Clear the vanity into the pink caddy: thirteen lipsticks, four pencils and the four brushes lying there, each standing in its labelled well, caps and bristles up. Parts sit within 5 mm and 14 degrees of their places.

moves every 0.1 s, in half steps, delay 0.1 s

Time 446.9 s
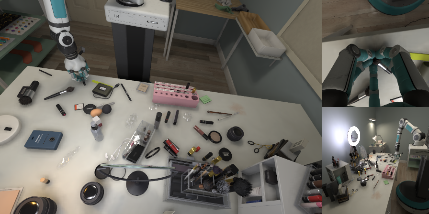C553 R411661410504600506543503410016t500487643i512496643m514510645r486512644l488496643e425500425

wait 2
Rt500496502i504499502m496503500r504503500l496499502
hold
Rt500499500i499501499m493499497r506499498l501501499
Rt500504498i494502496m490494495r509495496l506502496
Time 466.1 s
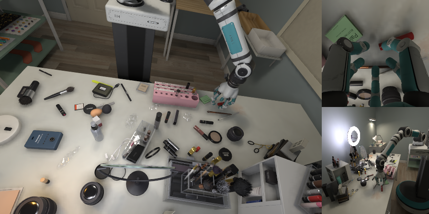C553 R610654379501600501551500414047t500468647i531490647m519525647r481526646l469490646e543531428

R443468437503508502500t500497500
R429466424504510501500
R415466416507510500500
R408470416507510500500
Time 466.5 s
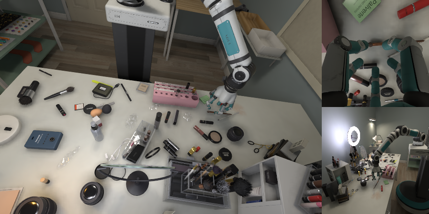C553 R597647364500600504546504411054t500465646i533489646m520528647r480529646l466489647e536527421

R407472417504508501500m500501500
R403480419503506500500
R401490423
R398504426497500500500
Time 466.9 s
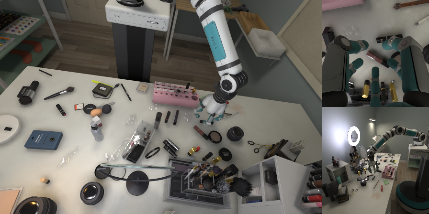C553 R576642345501600508541507409054t500465647i534489646m521529647r479529646l466489647e525526411

R399514429493496500500
R401524433491492498500
R407532440490490500500
R425528456492490501500
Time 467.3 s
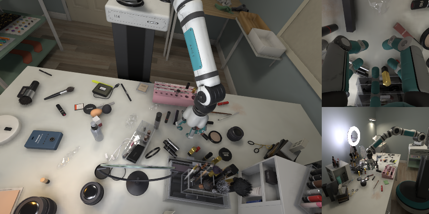C553 R554647329501600504545503411054t500465647i534489646m521529647r479529646l466489647e514528403

R449518471494492501500
R474508488
R491502498
hold
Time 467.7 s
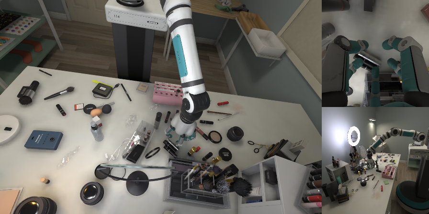C553 R545651323501600500549500413054t500465647i534489646m521529647r479529646l466489647e509531400

hold
hold
R495506486499498502500
R492516474
R493530480
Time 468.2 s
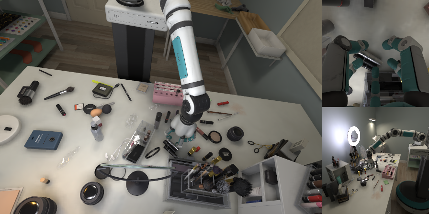C553 R544652321500600500549500413054t500465647i534489646m521529647r479529646l466489647e509533399

R496534492
R499522502
hold
R506500509
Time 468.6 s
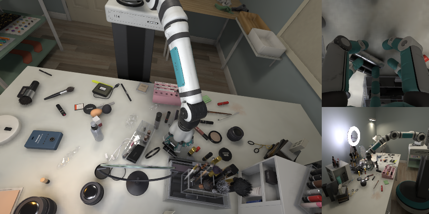C553 R544658318500600500550500413054t500465647i534489646m521529647r480528646l467489646e509540398

R511500516r499501501
R514498518r499500501
R512496517
R501502506
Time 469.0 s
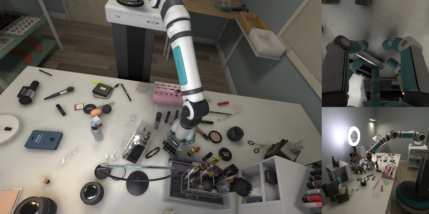C553 R546658321500600500549500413055t500465647i534489646m521529647r479529647l466489646e510539398

R489508492
R487512490
R492514497
R497508500
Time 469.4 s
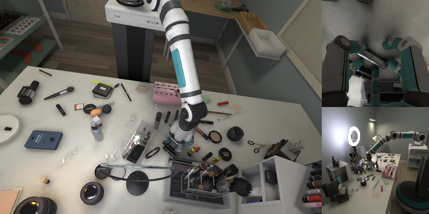C553 R545660320500600500549500413054t500465647i534489646m521529647r479528647l467489646e510541398

Rr500501500
hold
Rt500501500i499501500m499499500r501499500l501501500
Rt500505500i496502500m497496500r503496500l504502500
Rt500508500i492503500m495493500r505493500l508503500
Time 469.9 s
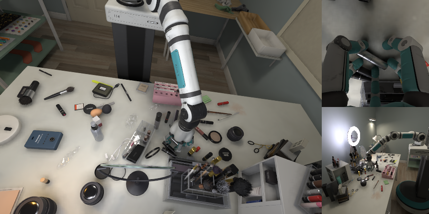C553 R545661320500600500549500413053t500465646i533489646m520528646r480527646l467489646e510542398

Rt500511500i490503500m494491500r507491500l510503500
Rt500505500i495502500m497496500r503496500l505501500
Rt500503499i496501498m497496498r503496498l505501498
Rt500504497i493502496m494494496r505493496l508503496
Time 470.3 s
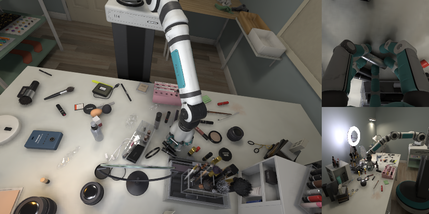C553 R545661320500600500549500413037t500474647i525492646m516521647r484521647l474492647e510542398

R498504503500498500500t500506496i491503495m493492494r507491494l510503494
Rr506492495l509503495
Rt500506498m493494497r506492496l510503496
Ri498501500
